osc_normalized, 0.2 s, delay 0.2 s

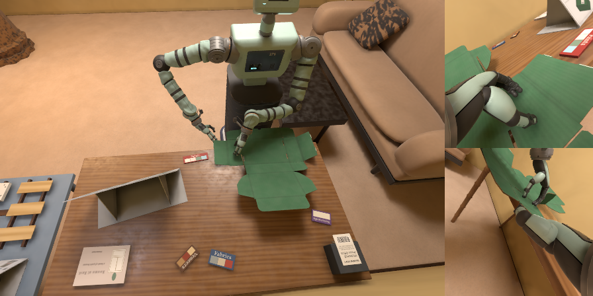R 284 -320 735, 16 13 -98, 75 63 21, 43, tips 51 68 52, 23 121 81, 4 127 88. L 407 -169 783, -1 -34 -94, -98 19 -6, 49, tips 14 -9 105, 17 -70 106, 3 -70 105. Base. Camera 1025 -322 1769, -54 7 -84, 10 99 2

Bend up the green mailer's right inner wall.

[0.121, 0.026, 0.100, 0.001, -0.001, 0.190, -0.16, 0.000, 0.000, 0.000, -0.013, 0.013, -0.017, 0.000, -0.016, 0.018, 0.000, 0.000, 0.000, 0.000, 0.000, 0.000, -0.17, 0.000, 0.000, 0.000, 0.000, 0.000, 0.000, 0.000, 0.000, 0.000, 0.000, 0.000, 0.000]
